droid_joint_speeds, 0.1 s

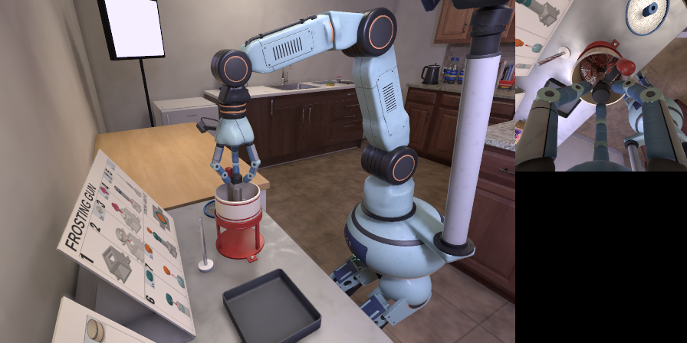R joints -10 5 91 -3 73 165, 437 72 210, 0 -1 -100, -90 -43 1, 37, tips 0 -26 146, 23 14 146, -23 13 146. Torso joints 190. Base. Camera 492 681 498, -16 -89 -42, -98 18 -2

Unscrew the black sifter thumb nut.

[0.00, 0.00, 0.00, 0.00, 0.00, 0.00, 0.73, 0.000, 0.000, 0.000, 0.000, 0.000, 0.000, 0.000, 0.000, 0.000, 0.000, 0.000, 0.000, 0.00]
